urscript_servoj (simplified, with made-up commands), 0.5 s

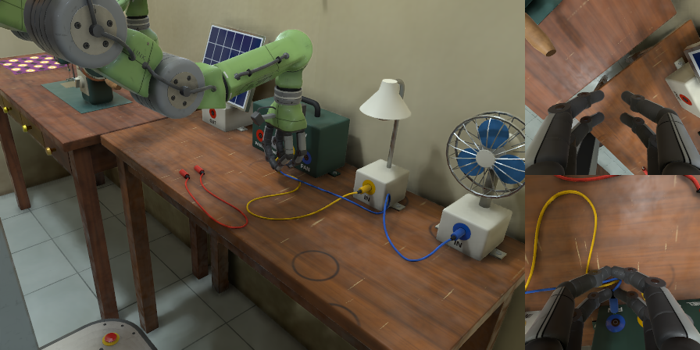R joints -4 -2 41 59 137 124 55, 506 -163 53, -4 0 -100, 6 100 0, 0, tips 19 -7 145, 18 4 143, -18 9 145, -18 -9 145. L joints 23 -27 78 53 136 125 -106, 447 355 135, 6 2 -100, 78 -63 3, 24, tips 18 20 147, 18 -20 147, -18 -20 147, -18 20 146. Torso joints 750. Base. Camera -147 -829 522, 59 66 -47, 76 -66 2
right: servoj([-0.0776, -0.0357, 0.7174, 1.0216, 2.3910, 2.1672, 0.9527])
right: rq_move(255)
right: set_thumb([0.019, -0.007, 0.145])
right: set_index([0.018, 0.004, 0.143])
right: set_middle([-0.018, 0.009, 0.145])
right: set_ring([-0.018, -0.009, 0.145])
left: servoj([0.4069, -0.4734, 1.3645, 0.9207, 2.3813, 2.1763, -1.8450])
left: rq_move(207)
left: set_thumb([0.018, 0.020, 0.147])
left: set_index([0.018, -0.020, 0.147])
left: set_middle([-0.018, -0.020, 0.147])
left: set_ring([-0.018, 0.020, 0.146])
set_torso([0.750])
set_base([0.000, 0.000, 0.0000])

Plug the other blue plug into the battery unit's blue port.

right: servoj([-0.0765, 0.0013, 0.6769, 1.0244, 2.4308, 2.0995, 1.0151])
right: set_thumb([0.019, -0.003, 0.142])
right: set_index([0.018, -0.002, 0.140])
right: set_middle([-0.018, -0.001, 0.141])
right: set_ring([-0.018, 0.001, 0.141])
left: rq_move(206)
left: set_ring([-0.018, 0.020, 0.147])
